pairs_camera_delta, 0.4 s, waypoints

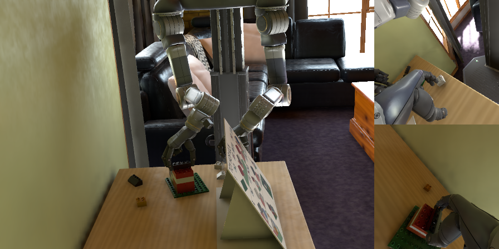R -22 144 1697, 7 94 33, -97 15 -21, 63, tips 15 7 124, 24 84 125, 6 84 125, -10 43 56, -22 42 51. L 185 118 1820, 8 94 33, 89 8 -44, 68, tips 15 -8 124, 23 -91 126, 6 -91 125, -10 -40 66, -21 -39 59. Base. Camera 777, -8 -94 -32

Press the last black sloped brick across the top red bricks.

R: position x=-3 y=-15 z=-5 rotation rx=+0.0 ry=+0.6 rz=+0.2 grip=+16 thumb thumb_x=+0 thumb_y=-7 thumb_z=+0 index index_x=+0 index_y=+9 index_z=+0 middle middle_x=+0 middle_y=+8 middle_z=+0 ring ring_x=+0 ring_y=-2 ring_z=+6 little little_x=+1 little_y=-2 little_z=+5 | L: position x=-27 y=-3 z=+15 grip=-20 thumb thumb_x=+0 thumb_y=-9 thumb_z=+0 index index_x=+0 index_y=+12 index_z=+0 middle middle_x=+0 middle_y=+12 middle_z=+0 ring ring_x=+0 ring_y=+0 ring_z=+0 little little_x=+0 little_y=+0 little_z=+0 | base forward=+0 left=+0 turn_left=+0.0
